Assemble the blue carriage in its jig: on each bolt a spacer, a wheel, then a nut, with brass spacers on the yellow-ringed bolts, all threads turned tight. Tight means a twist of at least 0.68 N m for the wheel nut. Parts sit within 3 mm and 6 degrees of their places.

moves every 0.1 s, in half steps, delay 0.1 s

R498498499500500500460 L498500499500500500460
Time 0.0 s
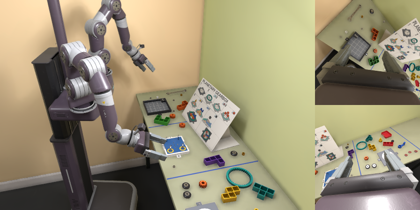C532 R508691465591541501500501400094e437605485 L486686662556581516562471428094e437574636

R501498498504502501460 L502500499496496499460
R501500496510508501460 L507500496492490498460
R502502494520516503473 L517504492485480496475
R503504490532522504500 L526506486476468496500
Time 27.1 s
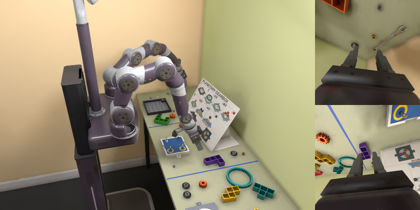C532 R561734519539592507481500598031e513616510 L554734700527592527430500571053e497640645

B552500500
B544500500
B535500500
B525499500
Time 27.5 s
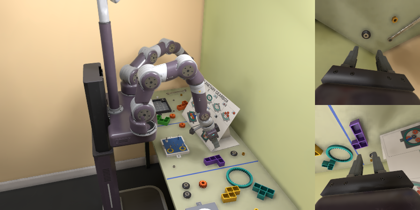C532 R581734524538592507481500598031e532616514 L573734705527592527430500571053e516640649

B514500500
hold
hold
hold
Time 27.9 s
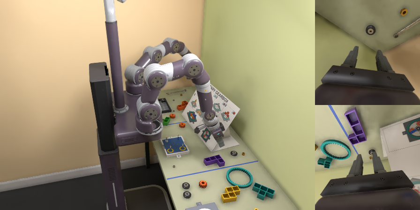C532 R583734525539592507481500598031e535616515 L576734705528592527430500571053e520639650

hold
hold
hold
hold
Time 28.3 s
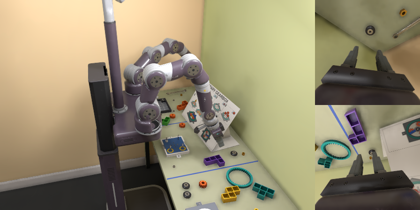C532 R584734525539592507481500598031e536616515 L576734705527592527430500571053e520640650

hold
L497496497
hold
R505500497500500500496 L499502498500500500496
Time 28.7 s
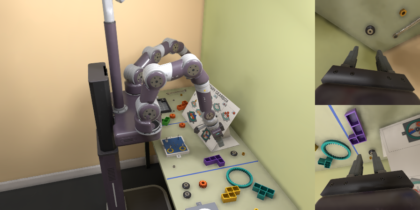C532 R583734525539592507481500598031e536616515 L576734705528592527430500571053e520640650

R516498496 L498510499
R535498495500502500500 L496520499
R556498492502506501500 L497534497
R577500490500508500500 L495542497
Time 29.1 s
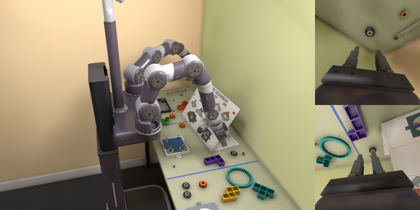C532 R591734524538592507483500598027e539618514 L576739705528592527430500571049e520643651

R595500486500506500500 L495542497
R601498488500506500500 L496534499
R600496490501506498500 L496520499
R588496497 L497508497
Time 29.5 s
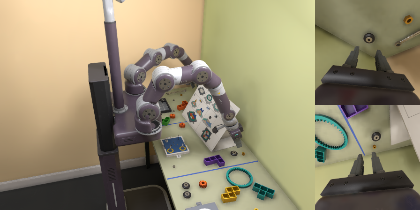C532 R613734522538592505487500599027e548626513 L575747705527592527430500571049e521649652

R565498511501498498500
R540502527501494498500
R516508540501492498500
R501518542501492498500
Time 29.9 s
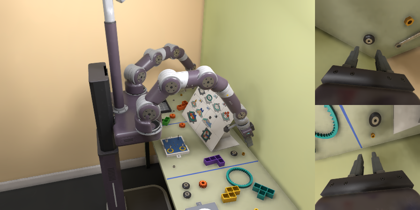C532 R623735527538592506484500599027e553632516 L575747705527592527430500571049e521649652

R493532533501492498500
R492544521
R496546507
R498538499
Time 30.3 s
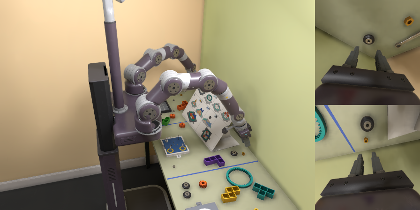C532 R622744533539592507481500598027e555638519 L575747705527592527430500571049e521649652

R496524499
R498510499
hold
R499498498
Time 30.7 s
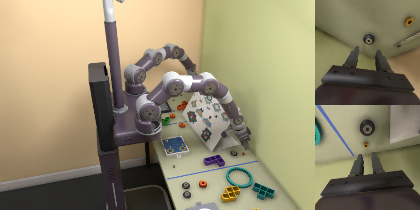C532 R622747533539592508481500598027e556641519 L575747705527592527430500571049e521649652

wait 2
R499506498 L499506498
R497516497 L498516499
R497530497 L498530499
R497540497 L499540498
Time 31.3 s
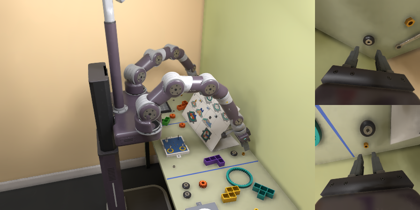C532 R622750532539592508481500598027e557644519 L575750705527592527430500571049e521653652

R499538498 L499540498
R499530498 L499532498
R499518498500498500500 L499520498
R496510499 L497508497
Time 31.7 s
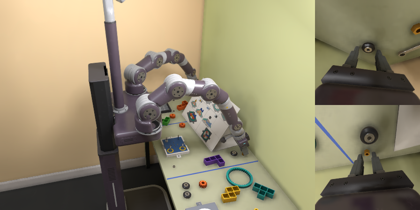C532 R622758532538592508480500598027e558650519 L575758705527592527430500571049e522660653

R496502499500500500500
L498498499
R499498498
R499500498500500500486 L499498498502500501487
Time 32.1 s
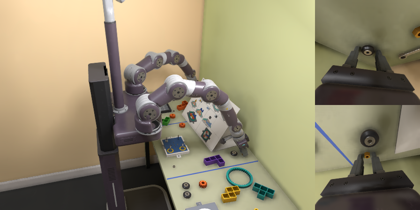C532 R622759532538592508480500598027e558650519 L575759705527592527430500571049e522660653

hold
hold
hold
R499496498500500500497 L499494498
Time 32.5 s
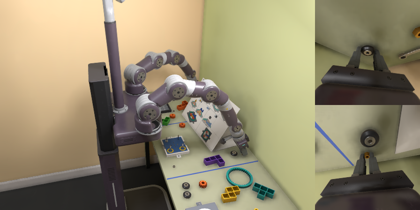C532 R622759532538592508480500598015e558650519 L575759705527592528430499571038e522660653

R499490498 L499486498
R498480499 L499474498
R498464499 L499456498
R499446498 L498438499
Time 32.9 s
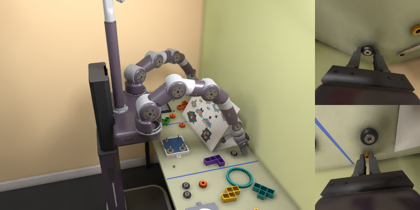C532 R622755533538592507480500598015e557647519 L575754705527592528430499571038e522655652

R499434498 L498422499
R499428498 L497412497
R491432494 L493412494
R481440487502502501500 L490420489
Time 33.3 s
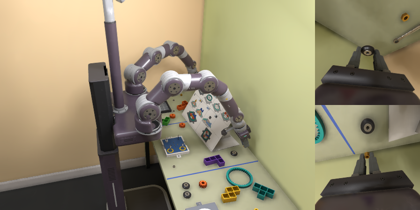C532 R621740532539592507480500598015e554635518 L575737705528592528430499571038e519641650

R464456478502504501500e470458488 L476436475
R450472470500504500500e467464485 L461452461
R443486464499506502500 L445470444
R445494465499506502500 L432486430
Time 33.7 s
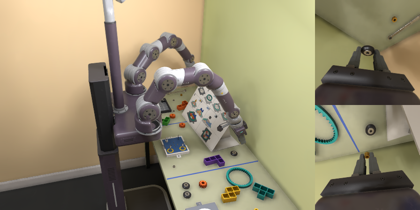C532 R611733526539592507483500599015e547626515 L567726697528592528430499571038e514626645

R457500474500504500500 L425496424498500499500
R472500482 L423498424
R486500490 L424500422
R495500495 L429500419
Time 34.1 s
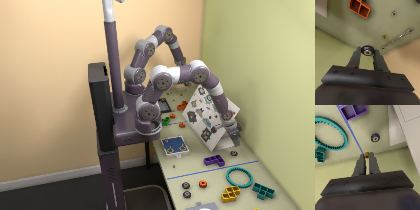C532 R605734523539592506485500599015e544623513 L551726681528592528430500571038e507615638

L444500415499506502500
L460500409499512502500
L483500402499518502500
L503500397498522501500
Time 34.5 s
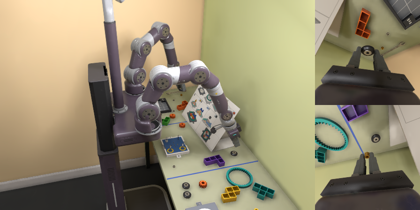C532 R605734522539592506485500599015e544623513 L542726662530592526436499576038e504609630

L514500392498528499500
L521500390498532499500
L523498390498534499500
L521500390498536499500
